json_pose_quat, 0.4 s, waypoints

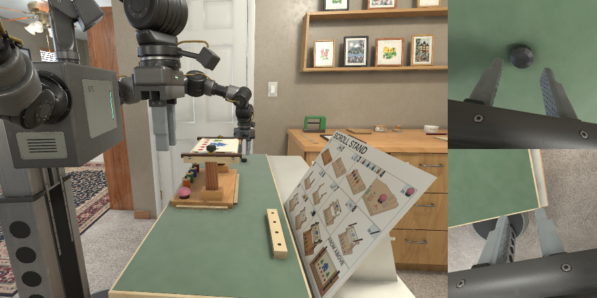R 399 -399 309, 0 0 -100, -16 -99 0, 31. L 653 397 76, 0 0 -100, 59 -81 0, 46. Base. Camera 473 -824 399, 6 97 -24, 100 -6 -1
{"right": {"position": [0.399, -0.399, 0.309], "rotation": [0.000, 0.997, -0.078, 0.001], "gripper": 0.031}, "left": {"position": [0.653, 0.397, 0.076], "rotation": [0.000, 0.950, 0.311, -0.001], "gripper": 0.046}, "base": [0.000, 0.000, 0.000]}

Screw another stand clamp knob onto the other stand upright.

{"left": {"position": [0.654, 0.399, 0.032], "rotation": [0.000, 0.950, 0.311, -0.003]}}
